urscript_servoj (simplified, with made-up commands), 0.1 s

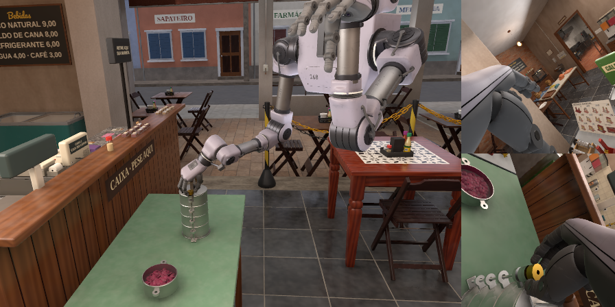R joints -9 11 97 -16 -56 15, 416 -409 1024, -7 -30 -95, 98 -20 -1, 23, tips 15 27 124, 22 66 125, 5 66 125, -12 42 56, -28 40 51. L joints 52 3 126 0 -106 0, 566 291 1588, 57 5 -82, -82 -2 -57, 96, tips 15 12 123, 26 -105 124, 5 -106 125, -16 -106 122, -40 -102 103. Torso joints 748. Base. Camera 1082 676 1601, -60 -74 -31, -77 64 -3
right: servoj([-0.1625, 0.1928, 1.6854, -0.2783, -0.9740, 0.2696])
right: rq_move(193)
right: set_thumb([0.015, 0.027, 0.124])
right: set_index([0.022, 0.066, 0.125])
right: set_middle([0.005, 0.066, 0.125])
right: set_ring([-0.012, 0.042, 0.056])
right: set_little([-0.028, 0.040, 0.051])
left: servoj([0.9010, 0.0531, 2.1990, 0.0043, -1.8524, 0.0048])
left: rq_move(0)
left: set_thumb([0.015, 0.012, 0.123])
left: set_index([0.026, -0.105, 0.124])
left: set_middle([0.005, -0.106, 0.125])
left: set_ring([-0.016, -0.106, 0.122])
left: set_little([-0.040, -0.102, 0.103])
set_torso([0.748])
set_base([0.000, 0.000, 0.0000])

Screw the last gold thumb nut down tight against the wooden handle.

right: servoj([-0.2408, 0.3453, 1.7658, 0.1387, -0.8331, -0.1875])
right: set_thumb([0.015, 0.028, 0.124])
right: set_index([0.022, 0.065, 0.125])
right: set_ring([-0.011, 0.041, 0.057])
right: set_little([-0.027, 0.039, 0.052])
left: servoj([0.9016, 0.0518, 2.1983, 0.0020, -1.8519, 0.0026])
set_base([0.000, 0.000, 0.0001])
